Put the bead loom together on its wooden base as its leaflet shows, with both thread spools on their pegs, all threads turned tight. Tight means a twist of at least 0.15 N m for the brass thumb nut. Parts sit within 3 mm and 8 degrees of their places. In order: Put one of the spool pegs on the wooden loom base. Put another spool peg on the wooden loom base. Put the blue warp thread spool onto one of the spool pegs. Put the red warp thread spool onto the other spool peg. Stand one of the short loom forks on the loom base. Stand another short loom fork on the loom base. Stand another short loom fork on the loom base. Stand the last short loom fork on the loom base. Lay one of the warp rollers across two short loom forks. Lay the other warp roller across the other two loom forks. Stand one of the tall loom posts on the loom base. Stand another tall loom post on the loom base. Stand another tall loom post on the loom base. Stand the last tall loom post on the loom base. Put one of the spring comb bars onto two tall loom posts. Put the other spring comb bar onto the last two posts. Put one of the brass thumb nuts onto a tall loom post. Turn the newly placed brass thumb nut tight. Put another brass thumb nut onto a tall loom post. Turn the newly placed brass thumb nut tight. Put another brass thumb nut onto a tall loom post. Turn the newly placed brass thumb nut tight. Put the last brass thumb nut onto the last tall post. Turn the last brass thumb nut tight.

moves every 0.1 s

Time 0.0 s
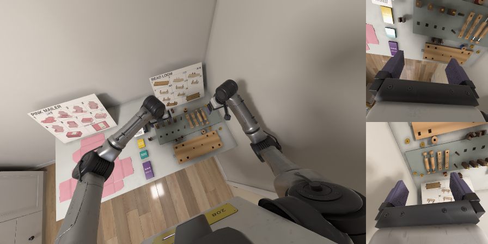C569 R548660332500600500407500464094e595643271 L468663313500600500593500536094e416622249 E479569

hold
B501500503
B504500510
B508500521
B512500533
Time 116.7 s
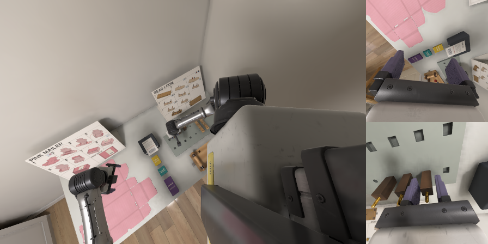C569 R484733310500600500418500443035e554651332 L417668239500600500507500600094e452626166 E414569

R500501500
hold
hold
hold
hold
hold
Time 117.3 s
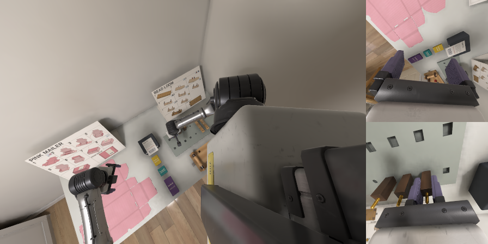C569 R484733310500600500418500443021e554651332 L417668239500600500507500600094e452626166 E414569

R500490500
R502480498
R512471493
R524471485
R539479476
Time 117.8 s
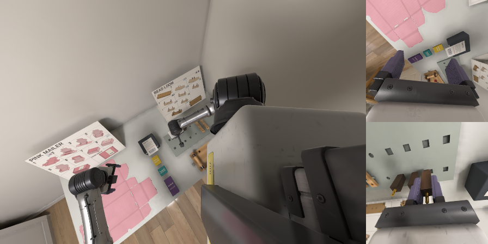C569 R491722306500600500418500442021e561648335 L417668239500600500507500600094e452626166 E414569

R547488471
R553493467e539488491
R553494467500501500500e538487489
R552495468
R552495467
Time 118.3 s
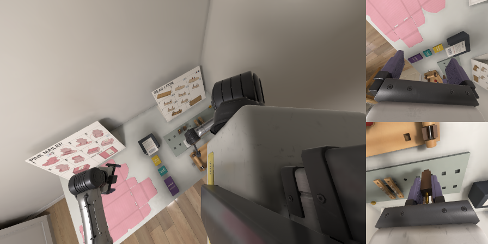C569 R517718290500600500418500443021e580642330 L417668239500600500507500600094e452626166 E414569

R549499469
R544505472
R530514481e515495487
R515521491
R503519498
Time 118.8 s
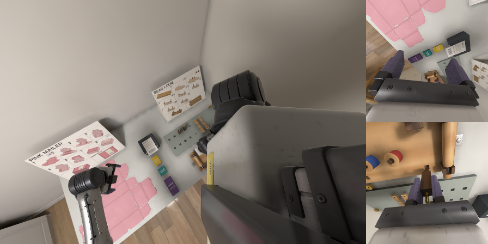C569 R533724280500600500418500443021e591638322 L417667239500600500507500600094e452626166 E414569

R501512500
R500507500
R499505500
R499503500
R500502500
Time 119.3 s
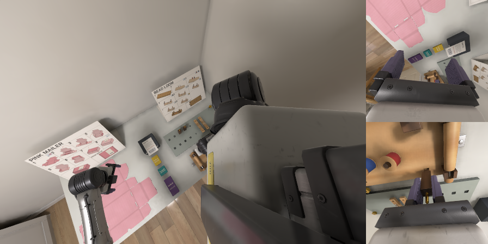C569 R533727280500600500418500443021e590639320 L417667239500600500507500600094e452626166 E414569

hold
hold
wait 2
R500502500
R501505500
R501506500
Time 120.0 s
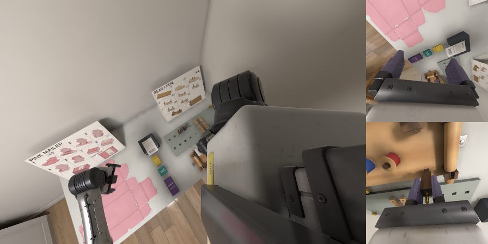C569 R533728280500600500418500443021e590639320 L417667239500600500507500600094e452626166 E414569

R500506500
R500506500
R500507500
R500506500
R500506500
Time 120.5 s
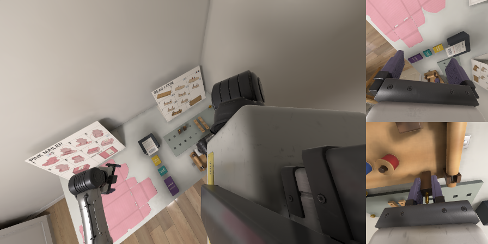C569 R533732280500600500418500443021e589640319 L417667239500600500507500600094e452626166 E414569

R500505500
hold
hold
R500500500
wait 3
R500500500500500500510
hold
hold
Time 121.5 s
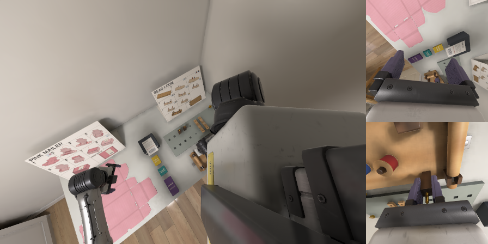C569 R533732280500600500418500443023e589641319 L417667239500600500507500600094e452626166 E414569

hold
hold
hold
R500497500
R500487500
R499474501500499500500
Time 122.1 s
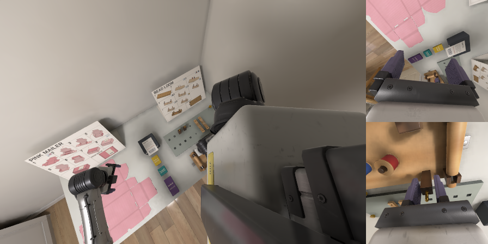C569 R533730280500600500418500443031e590640319 L417667239500600500507500600094e452626166 E414569

R498458503500497500500
R492452508500490500504
R477462522500472500500e475493548
R462478535500456500500e449497566
R454488544501448500500e435494570
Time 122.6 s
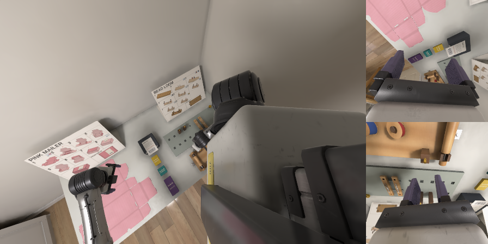C569 R523709289499600500443499418035e581632339 L416664240500600500507500600094e451622166 E414569

R455493544500446500500
R456495544500446499500
R455496544500447499500
R456499543500448500500
R462505538500454500500
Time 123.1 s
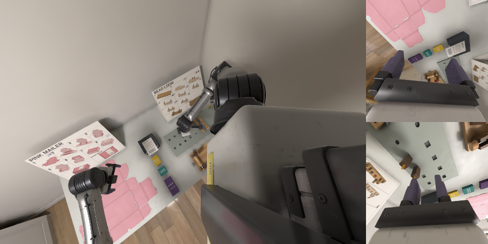C569 R502710310500600500533500406035e552626363 L417667239500600500507500600094e452626166 E414569

R475516525500469500500
R487523512500484500500
R497520502
R500512500
R500506500
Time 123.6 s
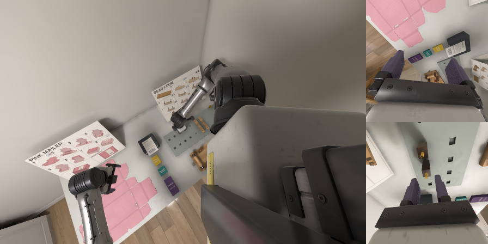C569 R495718318500600500559500420035e545627364 L417667239500600500507500600094e452626166 E414569

R500505500
R500503500
R500502500
hold
hold
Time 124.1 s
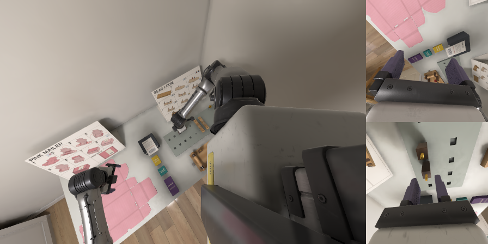C569 R495719317500600500559500419035e545628363 L417667239500600500507500600094e452626166 E414569

R500510501500501500500
R500520501500503500500
R500526500
R500526499
R500520500
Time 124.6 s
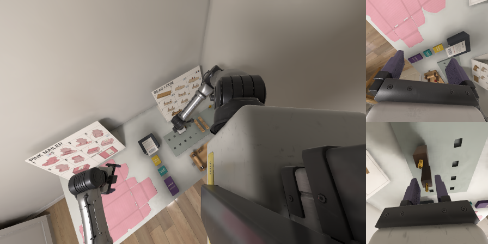C569 R495729318500600500557500418035e545633359 L417667239500600500507500600094e452626166 E414569

R500513500
R500507501
R500505500500500500465
hold
R500502500
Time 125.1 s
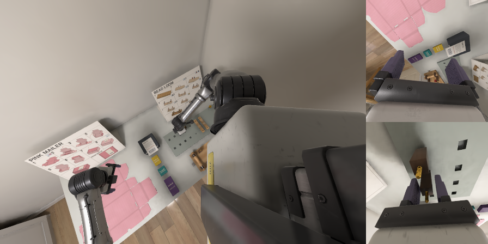C569 R495733318500600500557500418035e544635357 L417667239500600500507500600094e452626166 E414569

hold
hold
hold
hold
hold
R500489500
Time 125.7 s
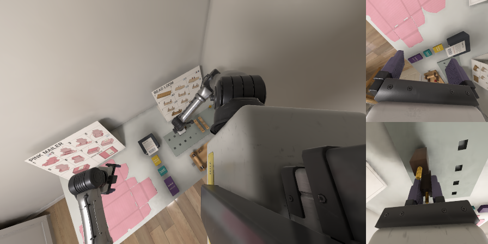C569 R495733318500600500557500418021e544635357 L417667239500600500507500600094e452626166 E414569

R501477500500499500500
R505463500500493500500
R510456499500485500500
R519459499500470500500
R526469498500458500500
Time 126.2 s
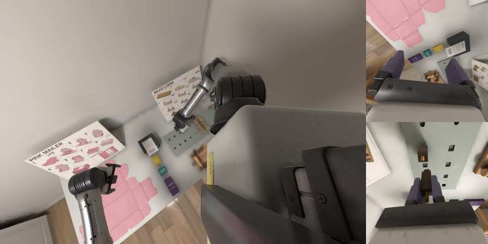C569 R499716317500600500573500432021e545623367 L417667239500600500507500600094e452626166 E414569

R531482497500451499500
R532491497500450499500
R532497497500450500500
R532500497500451500500
R529503497500454500500
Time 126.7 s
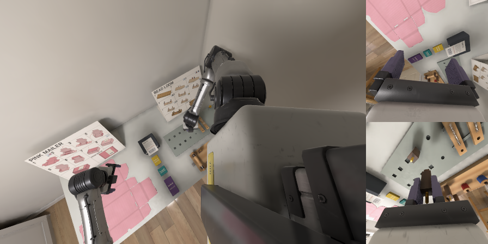C569 R515711316500600500599500513021e544614373 L417667239500600500507500600094e452626166 E414569

R526505498500458500500
R518510499500470500500
R511515499500483499500
R504512499500493499500
hold
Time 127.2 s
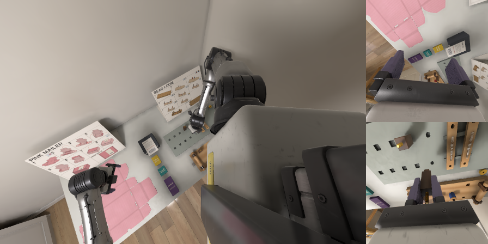C569 R523716315500600500583500556021e544615372 L417667239500600500507500600094e452626166 E414569

hold
R500500500500500500500
R501500500
R506501500
R517504500e503499500
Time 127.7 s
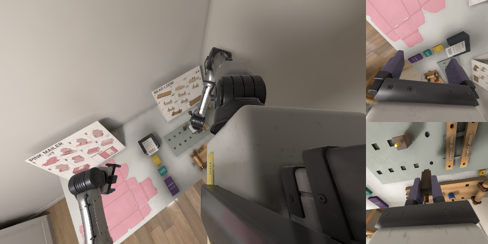C569 R525716315500600500582500557021e544615372 L417667239500600500507500600094e452626166 E414569

R533508499e505500499
R548509498e508500499
R561508496e511501498
R567504495e512502497
R570500493e512503496
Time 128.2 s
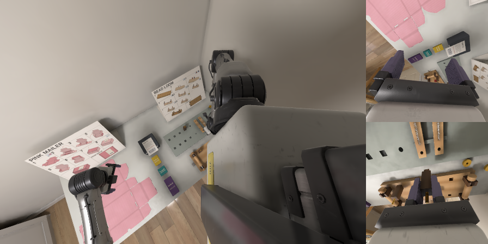C569 R552720313500600500582500557021e549615371 L417668239500600500507500600094e452626166 E414569

R566495492e511505495
R559492493e510505495
R546491494e508504496
R528493496e506503497
R511497498e502501499
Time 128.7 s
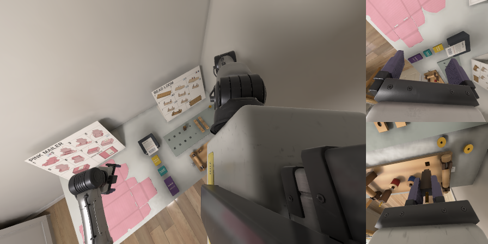C569 R576716310500600500582500557021e554617369 L417668239500600500507500600094e452626166 E414569

R502500500
hold
hold
hold
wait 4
R500507500
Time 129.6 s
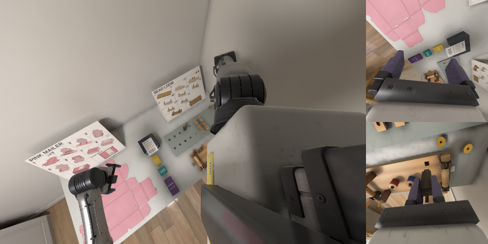C569 R576716310500600500582500557021e554618369 L417668239500600500507500600094e452626166 E414569

R500514500
R500520499
R500520500
R500516500
R500511500
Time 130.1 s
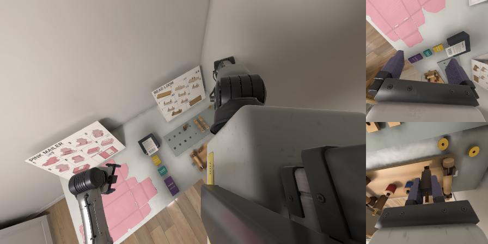C569 R576725310500600500582500557021e554623366 L417668239500600500507500600094e452626166 E414569

R500507500
R500505500
R500503500
R500502500
hold
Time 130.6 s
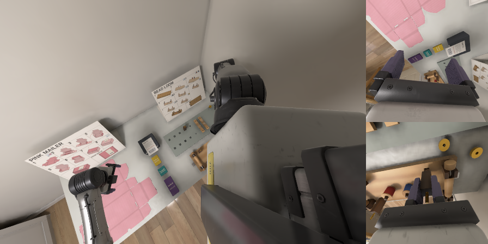C569 R576728310500600500582500557021e554624364 L417668239500600500507500600094e452626166 E414569

hold
hold
R500501500
R500503500
R500505500499500500500
R500506499
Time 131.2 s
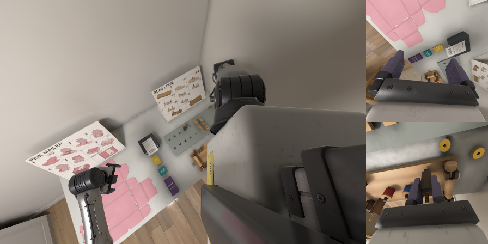C569 R576729310500600499582500557021e554625364 L417668239500600500507500600094e452626166 E414569

R500506500
R500506500
R500506500
R500506500
R500506500
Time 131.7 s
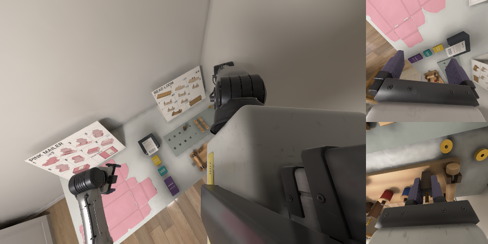C569 R576732310500600499582500557021e554626363 L417668239500600500507500600094e452626166 E414569

R500504500
hold
hold
R500500500
hold
hold
hold
R500500500500500500510
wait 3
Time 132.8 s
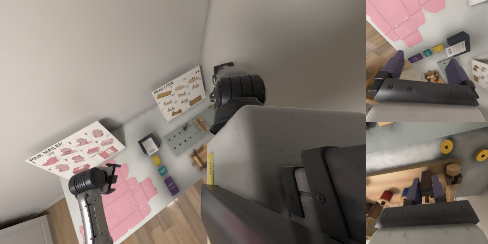C569 R576733310500600499582500557030e554627362 L417668239500600500507500600094e452626166 E414569

hold
hold
R500497500
R500487500
R499473500
R497457501
